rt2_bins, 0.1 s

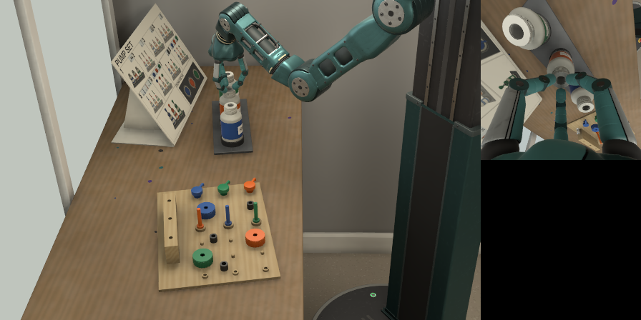R 246 -511 143, 0 0 -100, 8 100 0, 21, tips 0 -19 152, 16 9 151, -17 10 153. Base. Camera 1084 1072 1094, -40 -73 -56, -86 51 -5

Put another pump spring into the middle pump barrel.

0 129 129 130 128 128 128 210 128 127 128 131 129 128 125 129 127 128 128 128
